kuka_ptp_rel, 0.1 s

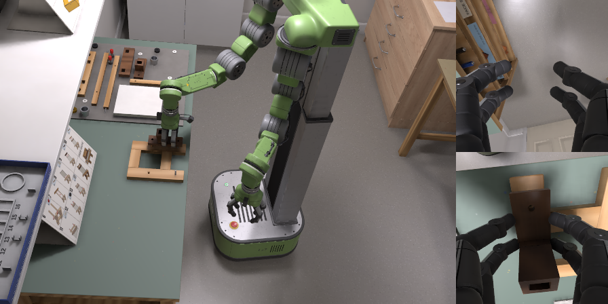R joints -34 8 32 62 139 124 94, 466 81 68, 0 6 -100, 22 97 6, 38, tips 18 -26 146, 18 28 146, -18 30 146, -18 -24 146. L joints 62 -22 54 86 106 163 16, 241 503 140, -1 0 -100, -88 47 1, 50, tips 18 33 146, 18 -33 147, -18 -33 147, -18 33 147. Torso joints 776. Base. Camera 586 1429 1579, -17 -63 -76, -98 15 10

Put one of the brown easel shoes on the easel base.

R: PTP_REL {A1 -0.24, A2 0.49, A3 -0.46, A4 -0.58, A5 -0.29, A6 -0.41, A7 0.41}
R: GRIP(22.7)
L: GRIP(50.3)
